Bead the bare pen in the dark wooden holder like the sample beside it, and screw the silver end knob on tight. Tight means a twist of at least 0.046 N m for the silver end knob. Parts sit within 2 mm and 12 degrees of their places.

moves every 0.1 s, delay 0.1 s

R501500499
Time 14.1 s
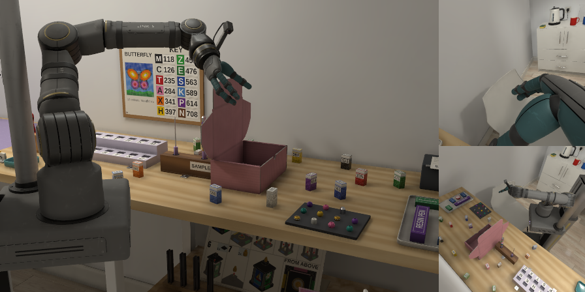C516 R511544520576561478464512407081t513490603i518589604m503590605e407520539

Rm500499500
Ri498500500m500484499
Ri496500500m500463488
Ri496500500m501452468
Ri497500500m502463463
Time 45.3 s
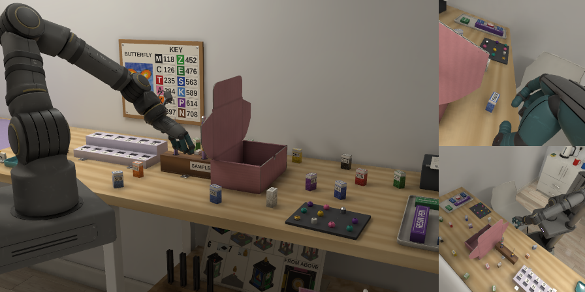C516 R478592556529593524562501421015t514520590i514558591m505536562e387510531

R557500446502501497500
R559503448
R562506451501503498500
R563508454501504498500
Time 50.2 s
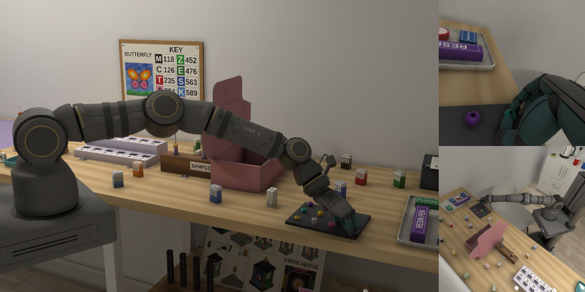C516 R572621501539591515537500407005t515525590i515549591m506536561e467556517

Rm500500497
hold
Rt500504499i500496499m500500497
hold
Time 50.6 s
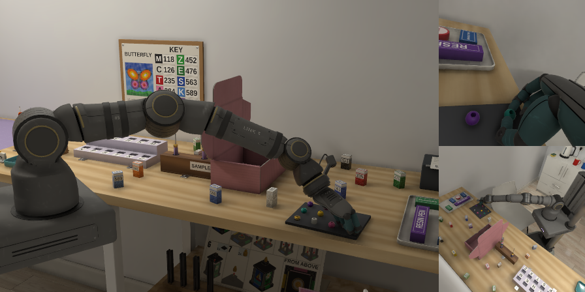C516 R572622501539591515537500407004t515526590i516548591m506537558e467556517

hold
R500493500t501505498i501495498m500500498
R499485500
R496474502
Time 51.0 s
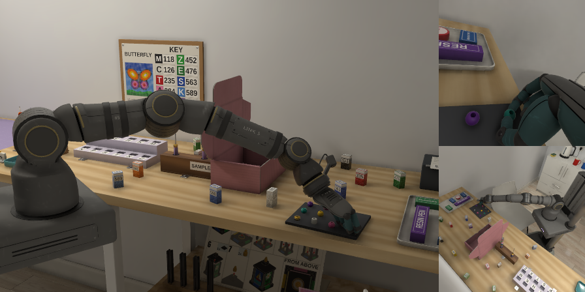C516 R572621501539591515537500407004t515526590i515548591m506537555e467556517

R489466505m500501498
R473465512500500499500
R455469519e465440532
R440475524501500499500e454438537
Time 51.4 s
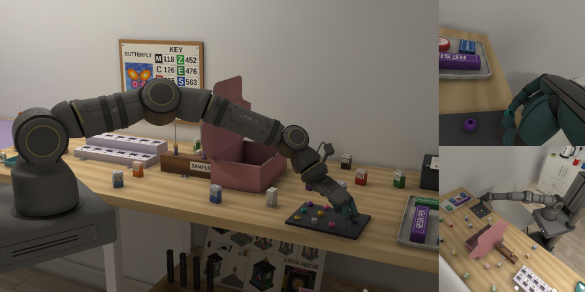C516 R570613502539591515537500407004t515526590i516548591m506537553e464548520

R432479527
R429481528501499500500
R428481528
R428481528501499500500
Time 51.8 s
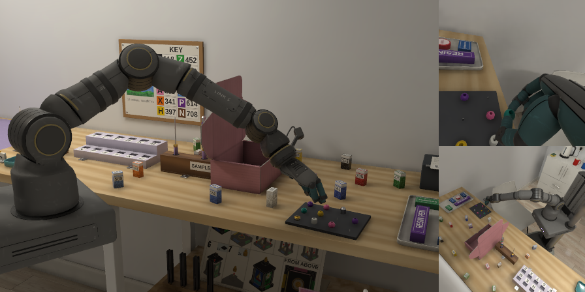C516 R549605510541590516538500407004t515526590i516548591m506538553e446527533

R428481527
R429482528
R429482528500500500500
R430482529500499500500
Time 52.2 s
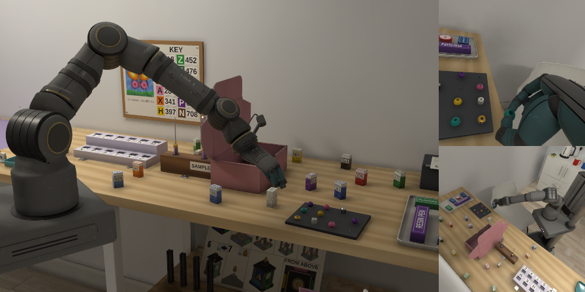C516 R530600518541589518539500408004t515526590i516548591m506538553e431519538

R431482531
R432483533500499500500
R433484536500499500500
R435485540500498501500e442489483
